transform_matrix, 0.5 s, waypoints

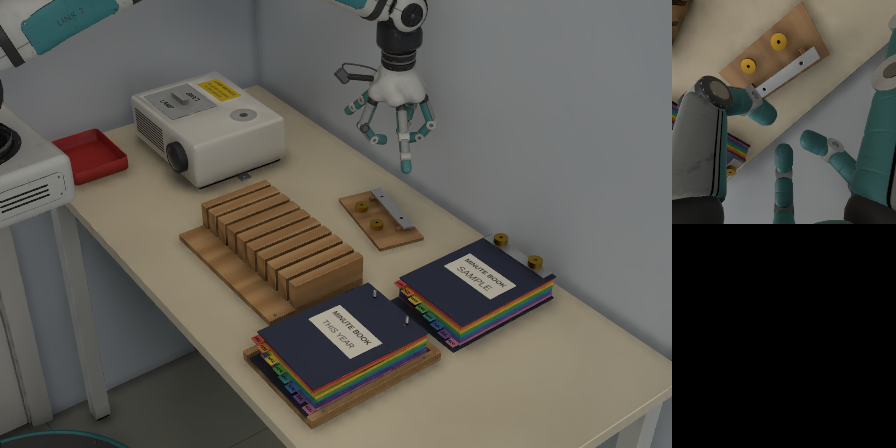R 743 -180 914, 0 0 -100, 96 -28 0, 32, tips 0 -24 133, 113 -37 129, 14 19 132, -14 19 132, -111 -36 131. Base. Camera -312 -1234 1756, 54 62 -57, 76 -65 1
matrix: 0.279 0.960 0.004 0.743 0.960 -0.279 0.000 -0.180 0.002 0.004 -1.000 0.914; gripper: 0.032; thumb: 0.000 -0.024 0.133; index: 0.113 -0.037 0.129; middle: 0.014 0.019 0.132; ring: -0.014 0.019 0.132; little: -0.111 -0.036 0.131
base: 0.000 0.000 0.000

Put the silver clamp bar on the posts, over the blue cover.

matrix: 0.288 0.958 -0.003 0.743 0.958 -0.288 -0.006 -0.182 -0.007 -0.002 -1.000 0.768; middle: 0.013 0.019 0.132; little: -0.113 -0.036 0.129
